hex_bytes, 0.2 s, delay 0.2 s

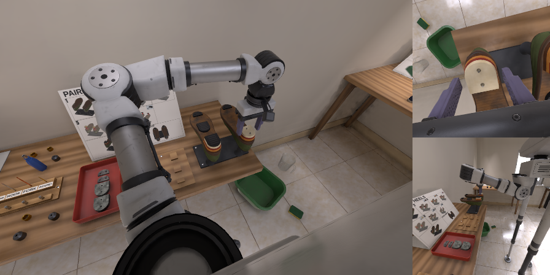R 151 421 396, -1 100 -1, -94 -1 -35, 64. Base. Camera 608, 0 76 65, 100 0 0

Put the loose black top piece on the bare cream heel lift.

70095B7608008008006A9800800800
